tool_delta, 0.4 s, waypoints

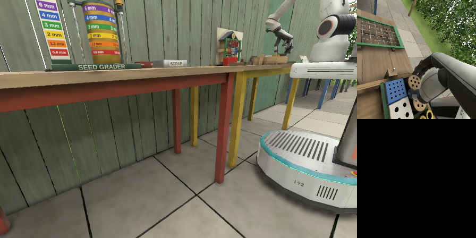R 942 -89 1479, 0 100 1, 99 0 -13, 48, tips 21 30 176, 34 100 178, 9 100 178, -14 60 79, -31 59 72. Base. Camera 807, -1 33 94, 100 2 0

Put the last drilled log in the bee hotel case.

R500500500500500500503t500499500i500502500m500501500r500499500l501500501
